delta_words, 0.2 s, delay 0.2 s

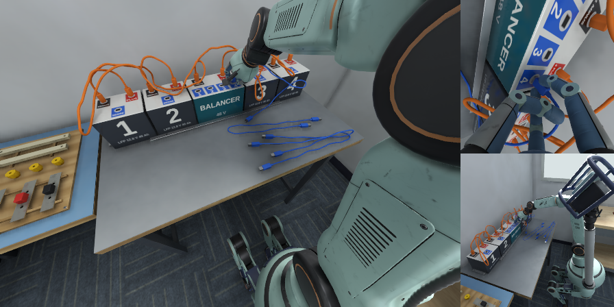R 16 301 570, -29 74 61, -22 -67 70, 21, tips 0 28 102, 12 5 149, -14 5 150. Base. Camera 448, 0 81 59, 100 0 0

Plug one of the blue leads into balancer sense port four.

R left 1 down 6 away 1 tipnear 1 open 20t500500499i514508499m484509500 B500500500
